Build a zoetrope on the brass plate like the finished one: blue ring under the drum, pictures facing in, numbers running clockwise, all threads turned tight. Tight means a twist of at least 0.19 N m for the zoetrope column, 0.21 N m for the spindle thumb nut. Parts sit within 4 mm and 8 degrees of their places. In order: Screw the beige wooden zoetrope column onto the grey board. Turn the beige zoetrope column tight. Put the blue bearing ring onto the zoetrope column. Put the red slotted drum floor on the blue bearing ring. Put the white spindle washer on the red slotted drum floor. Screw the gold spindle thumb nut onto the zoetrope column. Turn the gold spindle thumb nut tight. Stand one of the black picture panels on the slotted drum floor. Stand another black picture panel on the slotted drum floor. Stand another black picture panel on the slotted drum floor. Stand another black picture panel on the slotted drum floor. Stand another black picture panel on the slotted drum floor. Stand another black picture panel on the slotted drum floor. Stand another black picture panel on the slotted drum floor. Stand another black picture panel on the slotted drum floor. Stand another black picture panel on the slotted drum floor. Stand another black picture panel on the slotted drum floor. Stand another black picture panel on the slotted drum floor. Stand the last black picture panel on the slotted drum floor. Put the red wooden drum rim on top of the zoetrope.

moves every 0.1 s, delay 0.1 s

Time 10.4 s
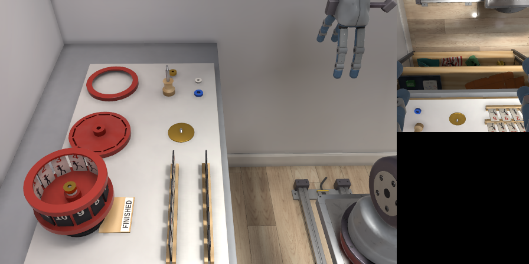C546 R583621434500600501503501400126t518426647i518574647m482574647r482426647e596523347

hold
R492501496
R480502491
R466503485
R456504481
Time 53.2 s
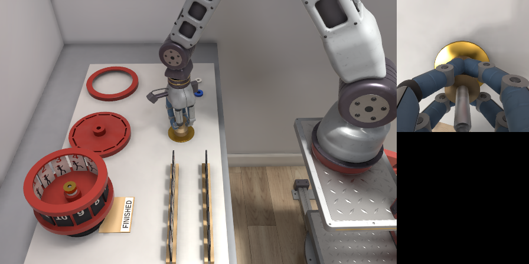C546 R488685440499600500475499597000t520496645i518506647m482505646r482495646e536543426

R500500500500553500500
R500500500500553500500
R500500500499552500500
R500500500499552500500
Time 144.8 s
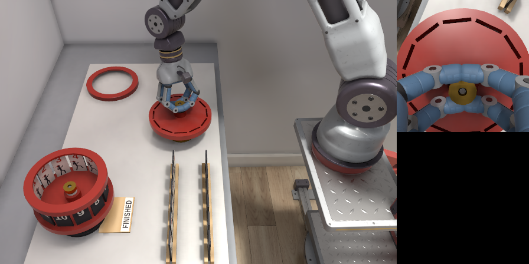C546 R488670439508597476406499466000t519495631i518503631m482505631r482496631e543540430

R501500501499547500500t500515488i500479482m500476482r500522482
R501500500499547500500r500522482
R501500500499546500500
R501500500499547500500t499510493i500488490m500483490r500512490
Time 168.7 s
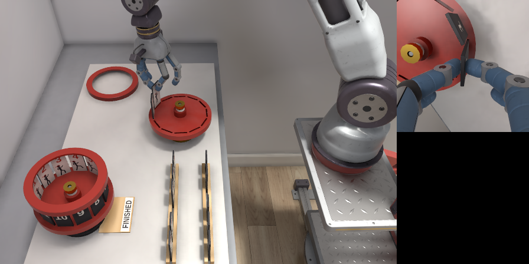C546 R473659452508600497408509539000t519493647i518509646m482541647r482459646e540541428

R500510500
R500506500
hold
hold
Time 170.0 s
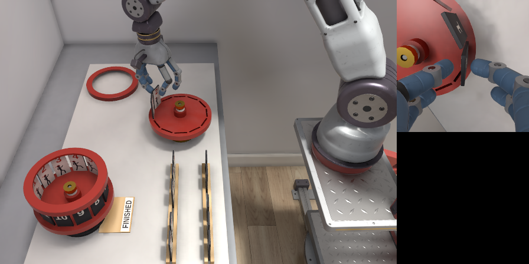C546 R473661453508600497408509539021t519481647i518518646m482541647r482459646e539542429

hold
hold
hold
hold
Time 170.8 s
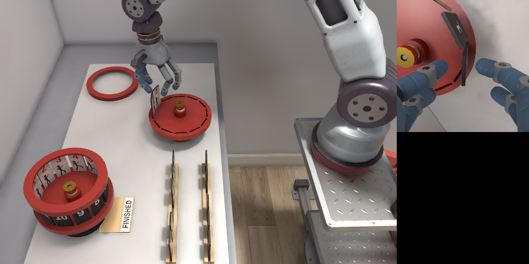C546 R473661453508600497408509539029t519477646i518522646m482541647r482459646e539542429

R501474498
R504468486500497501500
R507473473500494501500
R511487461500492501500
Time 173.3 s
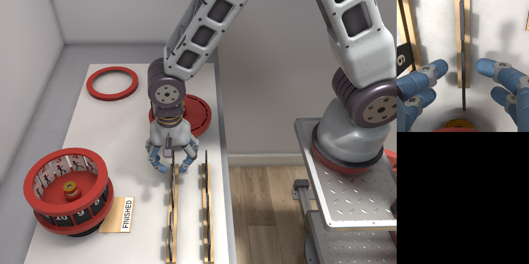C546 R485677394500600500400500498029t519477646i518522646m482541647r482459646e540539401

hold
R500500500500500501500
hold
hold
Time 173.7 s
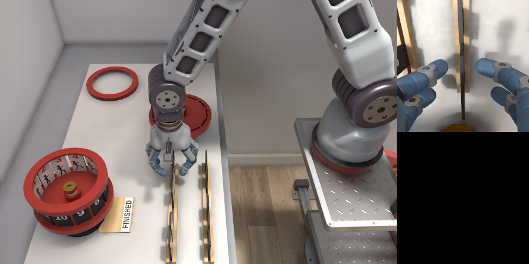C546 R485678394499600500400499498029t519477646i518522646m482541647r482459646e540539401

Rt500505501i500497501
Rt500504501
Rt500504501
Rt500505500i500497500
Rt500506500i500496500
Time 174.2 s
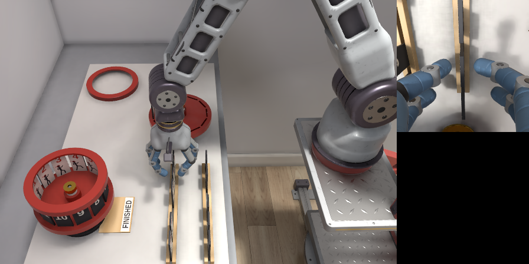C546 R485678394499600500400499498022t519481647i518520647m482541647r482459646e540539401

Rt500506500i500496500
Rt500507499i500496500
Rt500508499i500496500
Ri500495499
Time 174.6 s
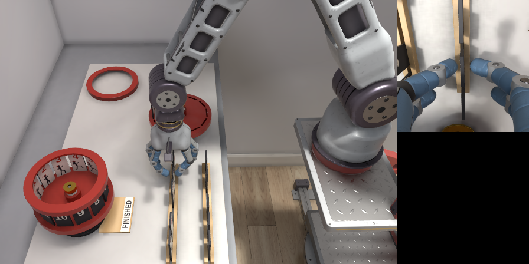C546 R485678394499600500400499498010t519489647i518515647m482541647r482459646e540539401

Rt500503499i500495499
Ri500495499
Ri500495499
R500498500t499501499i500495499
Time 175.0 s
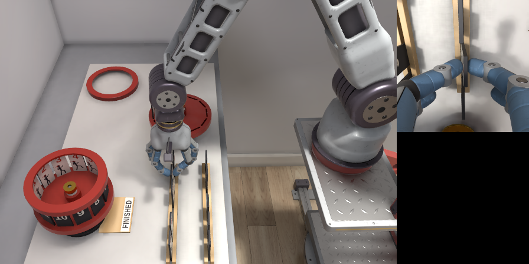C546 R485678394499600500400499498002t519493646i518511647m482541647r482459646e540539401

R500487500i500494498
R500474500t499503500i500494498
R500461500i500493497
R499453501t500505500
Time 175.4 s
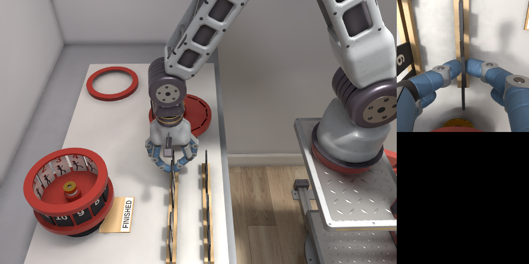C546 R485671394499600500400499498001t518492646i518509647m482541647r482459646e547535402

R500450505500502500500t501505499
R499452512500505499500
R498457523500510499500
R497465534500515500500
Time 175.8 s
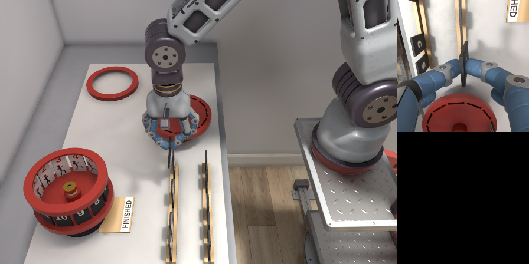C546 R485650397499600499400499503000t518493647i518509647m482541647r482459646e560529405

R496475543500519500500
R496484548501521500500
R496490550501521499500
R495492551500522500500
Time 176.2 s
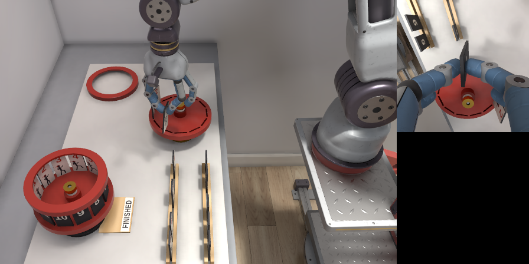C546 R483640416499600500405499531000t519493647i518509647m482541647r482459646e564528411

R495494551500522500500
R496493551501522500500
R496493551501522500500
R496493551501522500500
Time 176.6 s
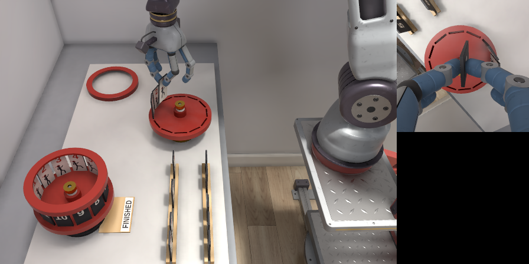C546 R481637438499600499420500560000t519493647i518509647m482541647r482459646e561529418

R496494550501521500500
R496497546500520500500
R497506531500514500500
R498515514501506500500
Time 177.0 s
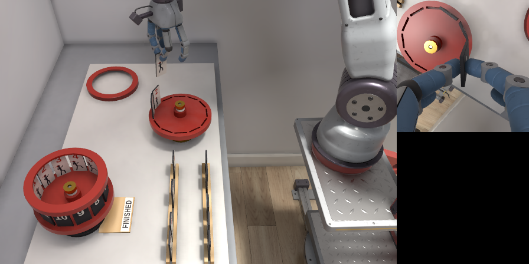C546 R480635459499600499442500581000t519493647i518509647m482541647r482459646e557532425

R499512504
hold
R500500500500500500500
R500500499
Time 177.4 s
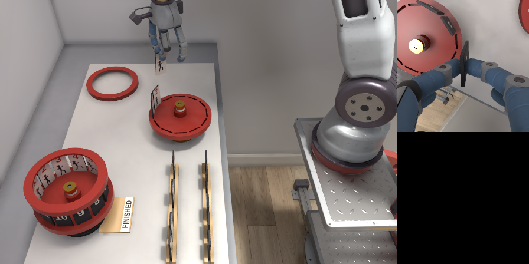C546 R479638461499600500444500583000t519493647i518509647m482541647r482459646e556532426

R500502499499500499500
R500508500496500497500
R500517501492501495500
R503527496494501496500
R506534491
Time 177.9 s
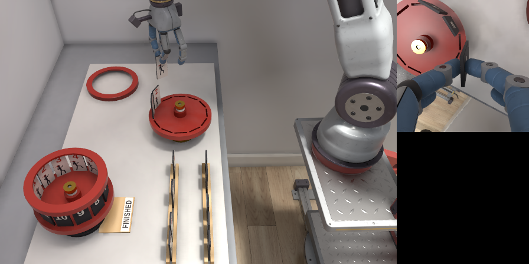C546 R479644461504600493445508583000t519493647i518509647m482541647r482459646e550536430

R505532492
R502527496
R501519498
R500513500
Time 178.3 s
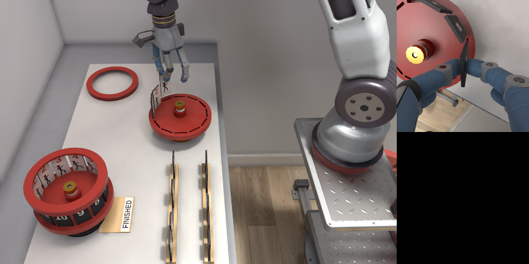C546 R481657458505600492445509583000t519493647i518509647m482541647r482459646e546538431

R500511500
R500511500499500500500
R500506500
hold
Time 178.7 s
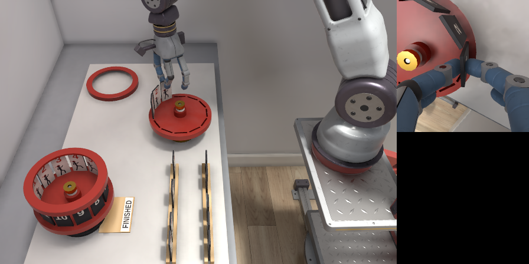C546 R481661458505600491445510583000t519493647i518509647m482541647r482459646e544540432

hold
hold
Rt500496499i500503499
hold
Rt500496499
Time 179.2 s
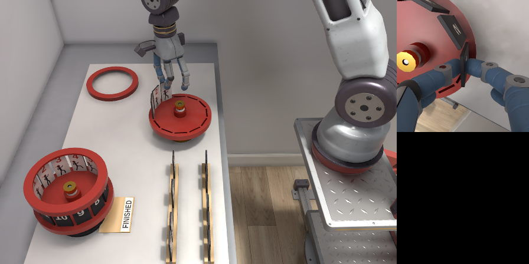C546 R481661458505600491445510583003t519492647i518510646m482541647r482459646e544540432

Rt500496499i500503499
Rt500495500i500504500
Rt500494500i500505500
Rt500493501i500505501
